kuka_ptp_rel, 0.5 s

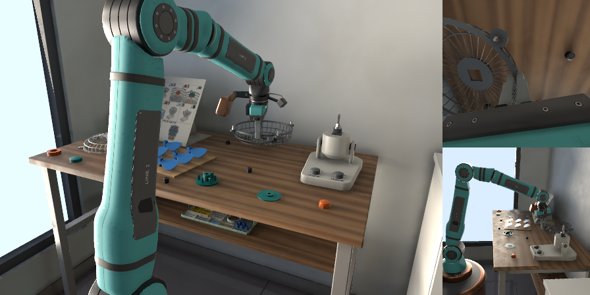R joints 24 6 104 3 63 -107, 674 -259 102, 13 -1 -99, -98 12 -13, 5. Base. Camera -497 -293 441, 94 14 -32, 14 -99 0

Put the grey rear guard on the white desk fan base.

PTP_REL {A1 3.86, A2 -1.39, A3 -11.51, A4 0.33, A5 13.09, A6 -3.34}
GRIP(0.0)
